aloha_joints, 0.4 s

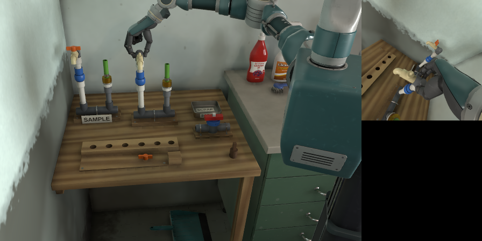R joints 105 60 -104 69 112 -56 -22, 646 -366 304, 0 4 -100, 90 43 2, 24, tips 15 27 124, 24 65 125, 6 66 125, -10 43 56, -22 42 51. Torso joints 743. Base. Camera 131 734 793, 25 -80 -54, -95 -32 3
[1.827, 1.053, -1.817, 1.196, 1.961, -0.983, -0.384, 0.25, 0.015, 0.027, 0.124, 0.024, 0.065, 0.125, 0.006, 0.066, 0.125, -0.010, 0.043, 0.056, -0.022, 0.042, 0.051, 0.743, 0.000, 0.000, 0.000]

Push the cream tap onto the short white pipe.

[1.794, 1.054, -1.824, 1.194, 1.964, -0.962, -0.396, 0.09, 0.020, 0.062, 0.109, 0.021, 0.048, 0.119, 0.005, 0.048, 0.117, -0.011, 0.043, 0.056, -0.021, 0.041, 0.051, 0.742, 0.000, 0.000, 0.000]
